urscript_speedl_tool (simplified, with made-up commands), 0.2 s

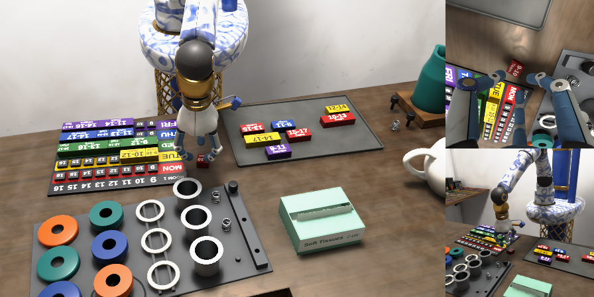R -46 650 720, 0 100 9, -8 9 -99, 38, tips 0 -36 147, 19 11 147, -20 11 147. Base. Camera 706, 1 66 75, 100 -1 0

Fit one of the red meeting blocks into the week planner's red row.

speedl(in_tool([0.021, -0.004, 0.027, 0.00, 0.00, 0.00]), a=5)
rq_move(188)
set_thumb([0.000, 0.000, 0.000])
set_index([0.000, 0.000, 0.000])
set_middle([0.000, 0.000, 0.000])
set_base([0.000, 0.000, 0.00])
